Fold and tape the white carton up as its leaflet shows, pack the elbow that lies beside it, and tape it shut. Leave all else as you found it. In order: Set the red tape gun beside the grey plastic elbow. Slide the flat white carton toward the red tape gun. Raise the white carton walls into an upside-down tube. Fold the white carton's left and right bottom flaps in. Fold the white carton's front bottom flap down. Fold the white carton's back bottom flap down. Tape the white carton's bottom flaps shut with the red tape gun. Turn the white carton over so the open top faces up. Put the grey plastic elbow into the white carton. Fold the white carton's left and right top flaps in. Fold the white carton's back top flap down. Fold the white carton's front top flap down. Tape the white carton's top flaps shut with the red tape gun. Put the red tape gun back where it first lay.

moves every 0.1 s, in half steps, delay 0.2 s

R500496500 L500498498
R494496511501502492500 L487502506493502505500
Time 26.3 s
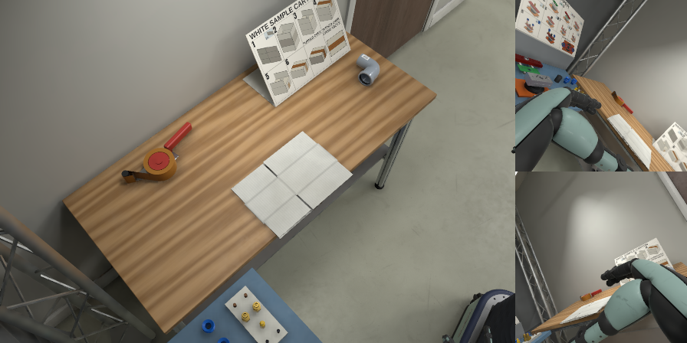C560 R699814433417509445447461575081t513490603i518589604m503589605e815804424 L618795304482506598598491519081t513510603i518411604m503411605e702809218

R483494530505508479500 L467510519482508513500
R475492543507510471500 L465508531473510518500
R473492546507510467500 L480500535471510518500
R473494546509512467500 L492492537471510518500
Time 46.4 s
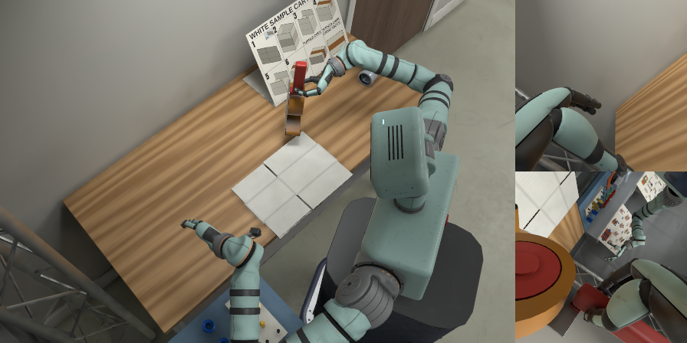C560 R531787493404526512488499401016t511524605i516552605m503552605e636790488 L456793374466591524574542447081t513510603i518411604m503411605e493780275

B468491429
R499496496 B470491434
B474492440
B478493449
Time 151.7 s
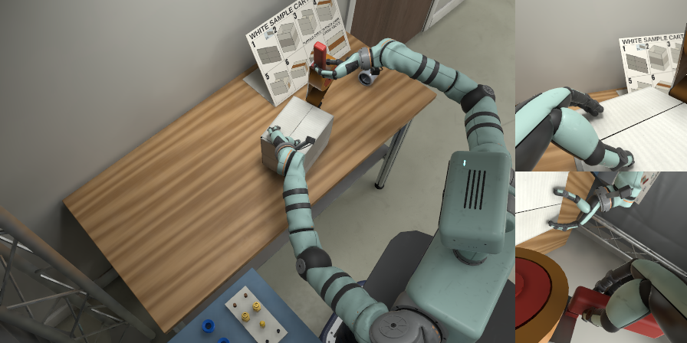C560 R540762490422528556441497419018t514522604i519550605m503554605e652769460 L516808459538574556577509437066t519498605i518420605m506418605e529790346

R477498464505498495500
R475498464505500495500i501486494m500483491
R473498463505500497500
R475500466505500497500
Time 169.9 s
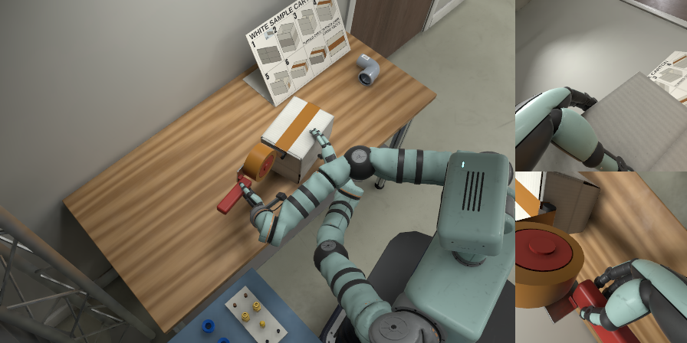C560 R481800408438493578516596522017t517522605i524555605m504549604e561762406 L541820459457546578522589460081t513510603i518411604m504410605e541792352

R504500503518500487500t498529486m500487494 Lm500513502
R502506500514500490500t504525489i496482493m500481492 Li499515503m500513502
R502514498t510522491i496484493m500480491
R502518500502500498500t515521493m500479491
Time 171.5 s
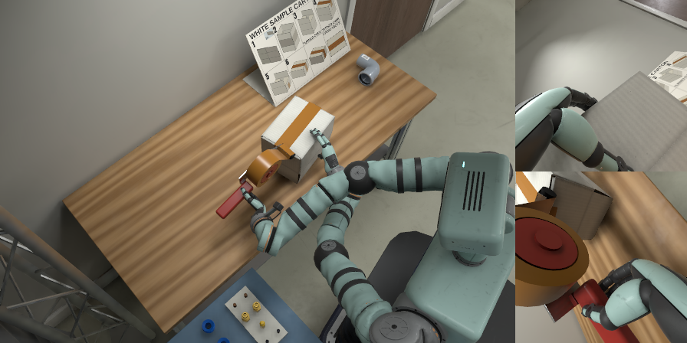C560 R482807410437488576526589536015t517526604i518556605m502551605e561769399 L541820459457546578522589460081t513510603i518411604m504410605e541792352

hold
Rt501530486
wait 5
Rt500530486
R498494498495500503500t499528487i497478490m502490495
R493486491491500507500t499527488i497478491
R490480486489500508500t499526489i500479492m501491496
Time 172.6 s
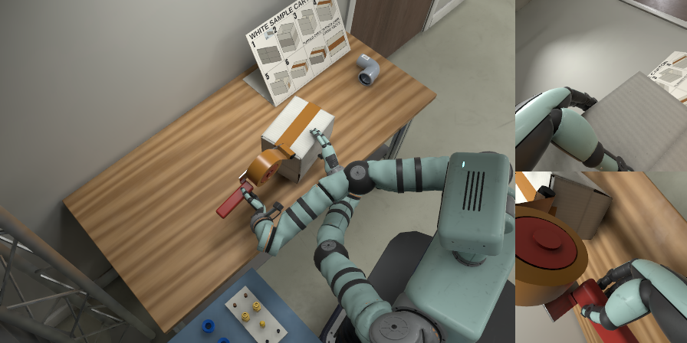C560 R482807409437488576526590535015t517525604i519555605m502551604e561769399 L541820459457546578522589460081t513510603i518411604m503410605e541792352

R490480484486500510500t499525490i504481493
R490480484486500510500t497524490
R488478484487500508500t488521491i502479492m501494497
R492480487489500508500 Lm500513501
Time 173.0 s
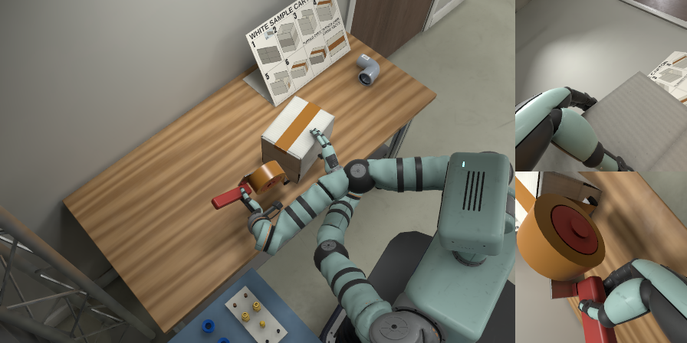C560 R480804406438491578519595526012t526529603i515557605m503548604e560766399 L541820459457546578522589460081t513510603i518411604m503410605e541792352

R497486493489500508500t483519492m501496498
R500488500487500508500
R502488502486500510500t482520491m500496498
R502488502486500510500t482520491e502486525
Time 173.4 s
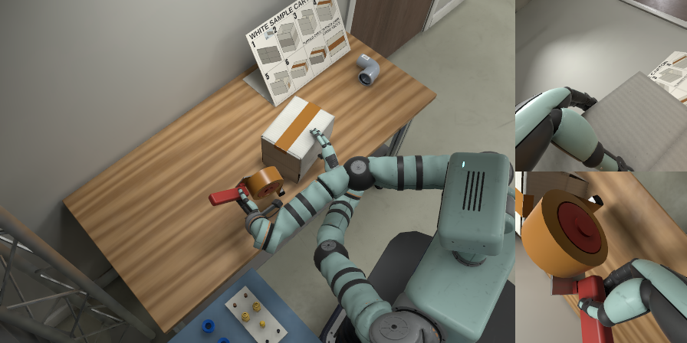C560 R478801404438495579512598516012t525528603i515557605m504549604e560764399 L541820459457546578522589460081t513510603i518411604m504410605e541792352

R502488502487500508500e503486523
R502488500491500507500e502492514
hold
hold
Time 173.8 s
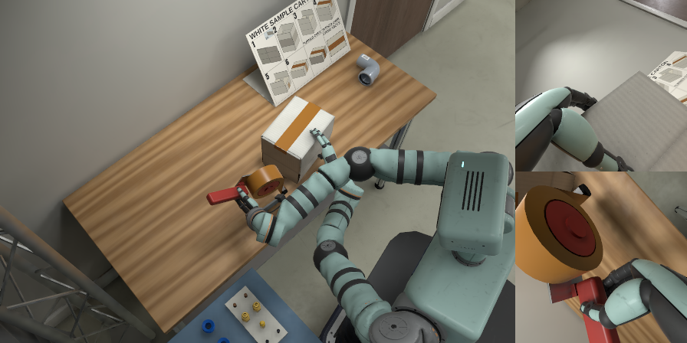C560 R478799404439498579504600505015t520527604i516557606m503551605e560762405 L541820459457546578522589460081t513510603i518411604m504410605e541792352

hold
hold
hold
hold
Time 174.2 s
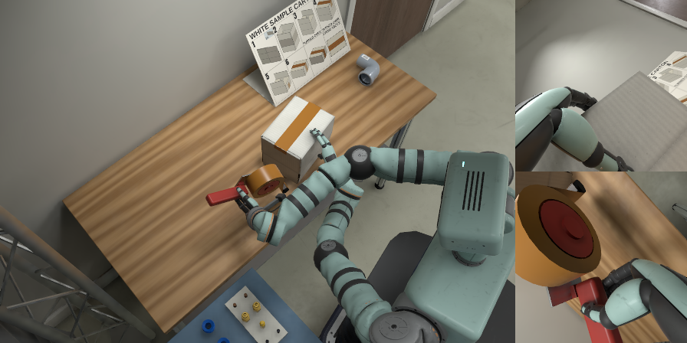C560 R478799404439498579503600504015t519527604i516557606m503551605e561761406 L541820459457546578522589460081t513510603i518411604m504410605e541792352

hold
hold
hold
hold
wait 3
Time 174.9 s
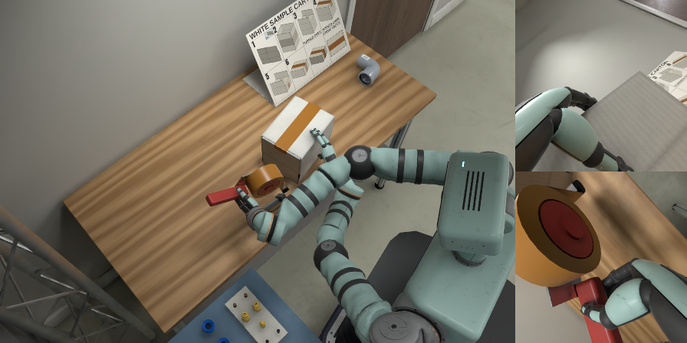C560 R478799404439498579503600504015t519527604i516557606m503551605e561761406 L541820459457546578522589460081t513510603i518411604m504410605e541792352

Lm499513502
hold
hold
hold
hold
hold
hold
Lm500514501
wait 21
R503466505489500506500
R507436509477500515500
R508424511473500518500
R509424509473500520500 Lm499513501
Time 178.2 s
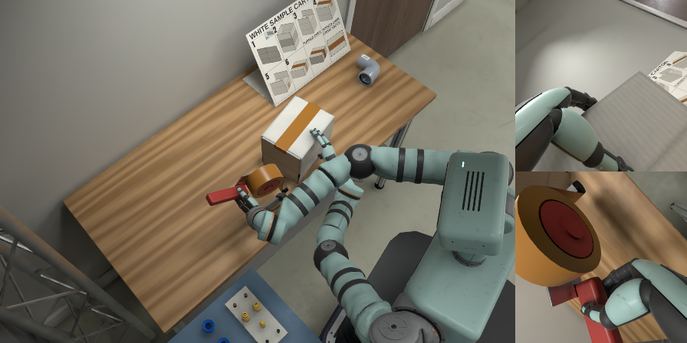C560 R478797404439500579500600501015t519527604i516558606m503551605e561760408 L541820459457546578522589460081t513510603i518411604m504410605e541792352

R507422509473500520500
R506424511473500518500
R510428514473500518500
R514432516473500520500
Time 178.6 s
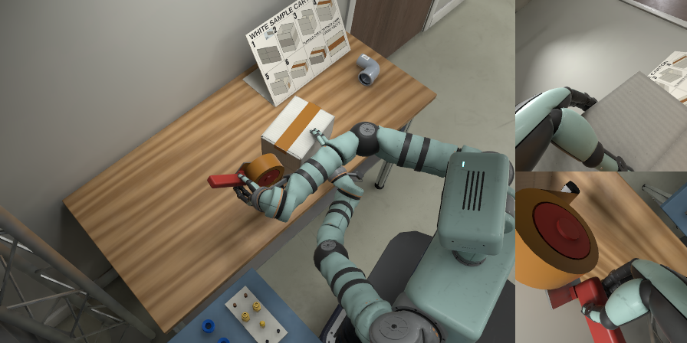C560 R480781406438507578485597479015t518527604i516558606m503552605e565752420 L541820459457546578522589460081t513510603i518411604m503410605e541792352

R517442523473500518500
R522450530475500516500
R525458536477502517500
R528460539477502517500e545498551 Lm500513502
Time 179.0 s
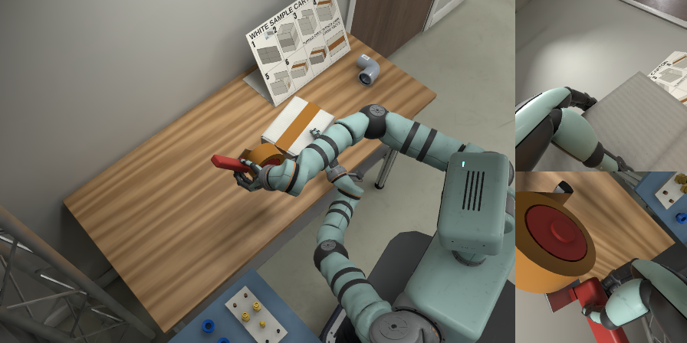C560 R482767410436515575471586459016t517527604i517557606m503552605e571748430 L541820459457546578522589460081t513510603i518411604m503410605e541792352

R528462539477500517500t489522490e547500550
R528462539477500517500e548504546
R528464539477500517500e546508542
R528464539477500517500e550508540
